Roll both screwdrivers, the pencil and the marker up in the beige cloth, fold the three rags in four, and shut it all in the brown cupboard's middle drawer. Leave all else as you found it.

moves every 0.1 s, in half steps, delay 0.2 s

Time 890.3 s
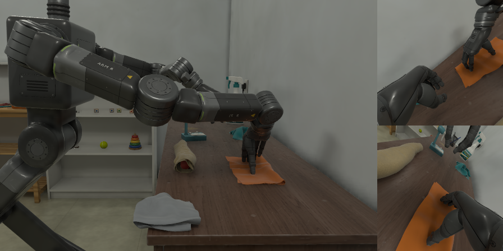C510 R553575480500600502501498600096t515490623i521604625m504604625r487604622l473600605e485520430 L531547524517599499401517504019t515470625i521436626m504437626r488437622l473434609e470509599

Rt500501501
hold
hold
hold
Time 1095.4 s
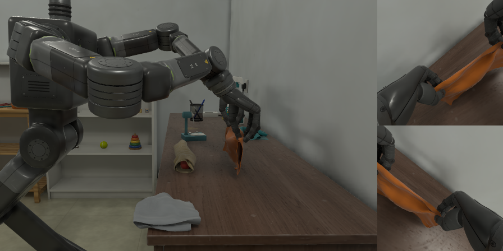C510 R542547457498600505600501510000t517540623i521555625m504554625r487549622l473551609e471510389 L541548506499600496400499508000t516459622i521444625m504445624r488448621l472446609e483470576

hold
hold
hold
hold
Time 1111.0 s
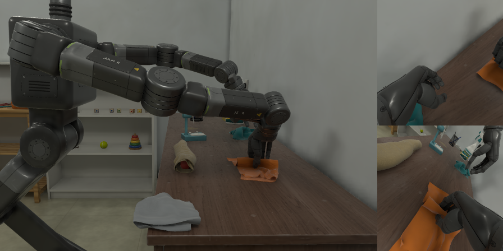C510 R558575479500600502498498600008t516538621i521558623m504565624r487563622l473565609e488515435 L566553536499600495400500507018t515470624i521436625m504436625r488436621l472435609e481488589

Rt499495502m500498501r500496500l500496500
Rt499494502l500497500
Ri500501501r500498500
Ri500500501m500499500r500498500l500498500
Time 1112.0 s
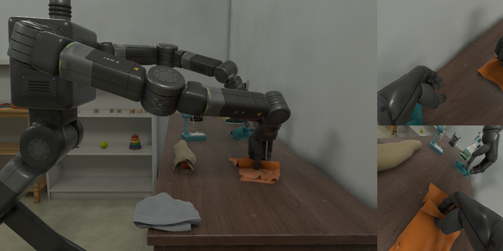C510 R558575478500600502498498600007t515535622i521554624m504559624r487554622l472557609e488515435 L566553536499600495400500507018t515470624i521436625m504436625r488436621l472435609e481488588

Rt500504500i500497500m500498500l500498500
Rr500498500
Rt501505499i500497499m500498500l500498500
Rt501506499i500496499m500497500r500497500l500498500
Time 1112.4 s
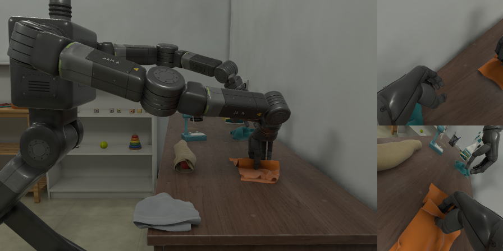C510 R558575479500600502499498600004t515537623i521553624m504557624r487553622l472555609e488515435 L566553536499600495400500507018t515470624i521436625m504436625r488436621l472435609e481488588

hold
Ri499495499l500498500
Rt500506498m500497499r500498499
Rt501507498i500494498l501498500
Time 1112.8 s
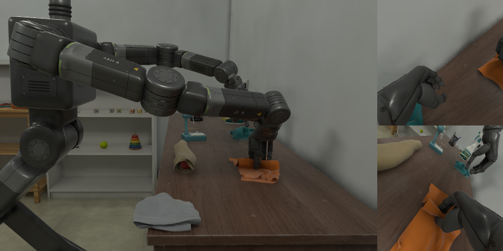C510 R558575479500600502499498600003t515537623i521553625m504556625r487551622l472552609e488515435 L566553536499600495400500507018t515470624i521436625m504436625r488436621l472435609e481488588

Rt501507498
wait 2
R495510495
Rt501513496i499492497m500496499
Rt501516494i499490496m500495498
hold
Rt502516494i499489496m500495498r500499500
hold
Rt501517494l500499500
Ri498489496m501495498r500499500
R495510495
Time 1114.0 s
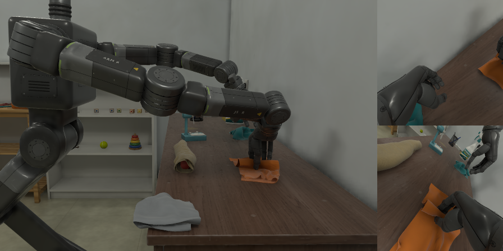C510 R558575479500600502499498600001t516537623i522552625m504554625r487549621l473550609e488515435 L566553536499600495400500507018t515470624i521436625m504436625r488436621l472435609e481488588

Rl500499500
Rt502518493m500494498r501499500
hold
R498498499500500500500i499488496
R497500497r500499500
R496504495
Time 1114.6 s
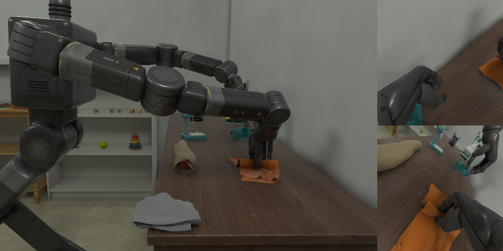C510 R558575479500600502498498600000t515537623i520552626m504553625r488548622l473549609e488515435 L566553536499600495400500507018t515470624i521436625m504436625r488436621l472435609e481488588

R495500495t502519493i500488495m500495498
R495490495
R495480497498500501500
R496472499i498487495
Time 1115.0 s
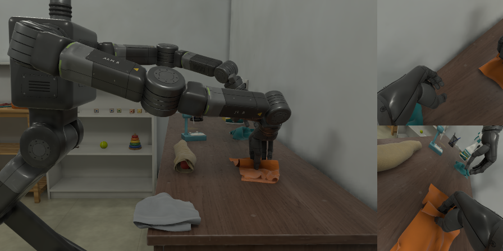C510 R558575478500600502499498600000t515537623i521552626m504553625r488547622l473549609e488516434 L566553536499600495400500507018t515470624i521436625m504436625r488436621l472435609e481488589

R496466501
R496466499m501495498
R498466501m501495498
R498466499
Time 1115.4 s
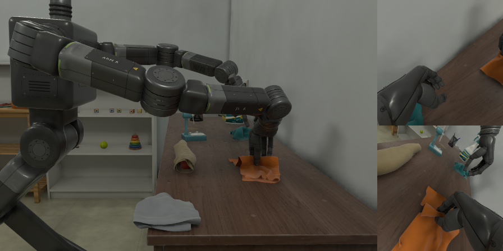C510 R557569478500600501499499600000t514538623i521552626m504552625r488547622l473549609e488514431 L566553536499600495400500507018t515470624i521436625m504436625r488436621l472435609e481488589

R498466499
R496468499
R496468501
R498468501
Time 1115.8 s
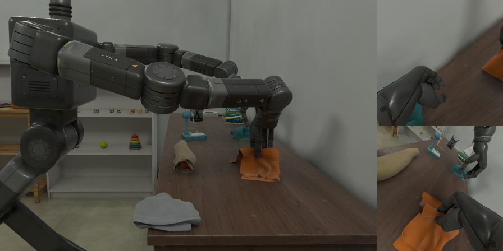C510 R557563478500600501499499600000t514538623i521552626m504552625r488547622l473549609e489512429 L566553536499600495400500507018t515470624i521436625m504436625r488436621l472435609e481488589

R498466501
R498468499
R496468499
R496468499
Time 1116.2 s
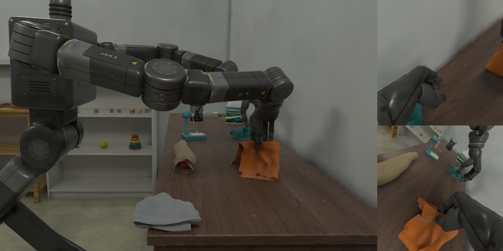C510 R558557478500600501499499600000t514538623i521552626m504552625r488547622l473549609e489510428 L566553536499600495400500507018t515470624i521436625m504436625r488436621l472435609e481488589

R498466499
R498466499
R498470501
R496474501
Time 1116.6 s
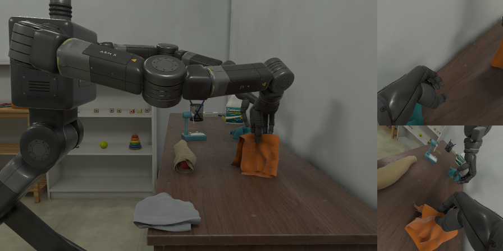C510 R558552478500600501499499600000t514538623i521552626m504552625r488547622l473549609e489508427 L566553536499600495400500507018t515470624i521436625m504436625r488436621l472435609e481488589

R498480501
R498484499
hold
hold
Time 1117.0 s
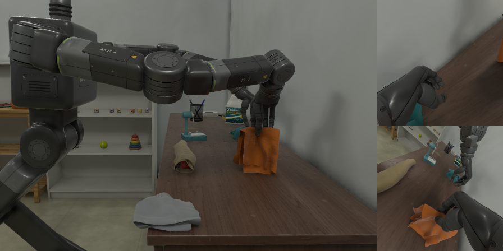C510 R558548478500600501499499600000t514538623i521552626m504552625r488547622l473549609e490506427 L566553536499600495400500507018t515470624i521436625m504436625r488436621l472435609e481488589

hold
hold
hold
hold
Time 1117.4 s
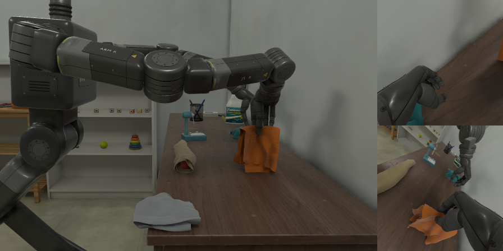C510 R558547478500600501499499600000t514538623i521552626m504552625r488547622l473549609e490506427 L566553536499600495400500507018t515470624i521436625m504436625r488436621l472435609e481488589

R496500501
hold
hold
hold
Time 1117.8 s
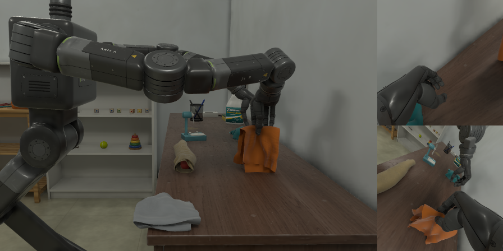C510 R557548478500600501499499600000t514538623i521552626m504552625r488547622l473549609e490506427 L566553536499600495400500507018t515470624i521436625m504436625r488436621l472435609e481488589

hold
hold
hold
hold
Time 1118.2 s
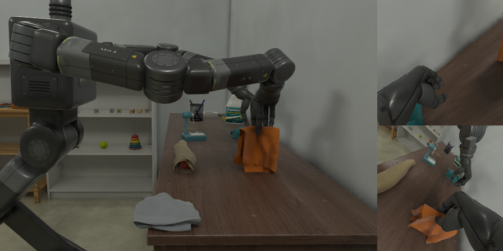C510 R557548478500600501498499600000t514538623i521552626m504552625r488547622l473549609e490506427 L566553536499600495400500507018t515470624i521436625m504436625r488436621l472435609e481488589

hold
hold
hold
hold
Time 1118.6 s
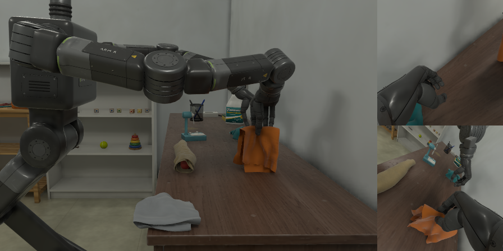C510 R557548478500600501498499600000t514538623i521552626m504552625r488547622l473549609e490506427 L566553536499600495400500507018t515470624i521436625m504436625r488436621l472435609e481488589

hold
hold
hold
hold
